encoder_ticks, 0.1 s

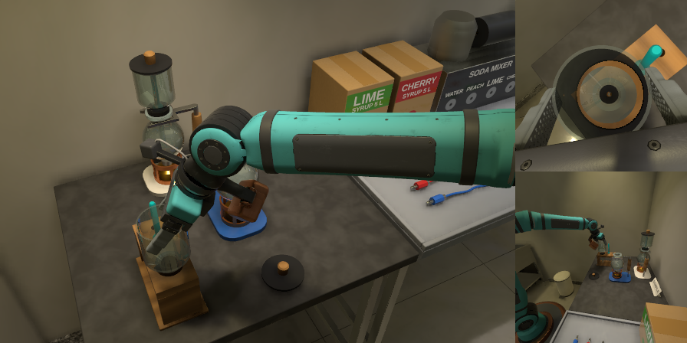R joints -28 1 100 10 48 161, 688 361 225, 40 35 -84, 66 -75 0, 85. Camera 201 623 811, 53 -54 -66, -71 -70 0
1733,2060,3181,2158,2593,3885,85

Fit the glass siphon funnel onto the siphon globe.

1733,2058,3166,2156,2611,3889,75
